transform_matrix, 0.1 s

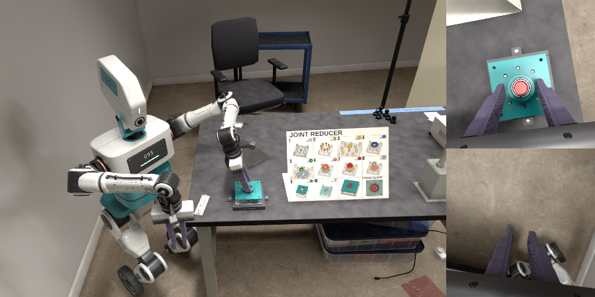R 556 -195 120, 0 0 -100, -69 -73 0, 25. L 533 203 85, 23 18 -96, 64 -77 0, 53. Base. Camera 1173 -584 990, -57 59 -57, 74 67 -6
right matrix: 0.726 -0.688 -0.002 0.556 -0.688 -0.726 0.002 -0.195 -0.003 0.000 -1.000 0.120; gripper: 0.025
left matrix: 0.736 0.638 0.226 0.533 0.610 -0.770 0.184 0.203 0.291 0.002 -0.957 0.085; gripper: 0.053
base: 0.000 0.000 0.000

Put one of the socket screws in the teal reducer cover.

right matrix: 0.727 -0.687 -0.002 0.555 -0.687 -0.727 0.001 -0.195 -0.002 0.000 -1.000 0.120
left matrix: 0.824 0.525 0.213 0.513 0.507 -0.851 0.136 0.188 0.253 -0.005 -0.968 0.097; gripper: 0.020
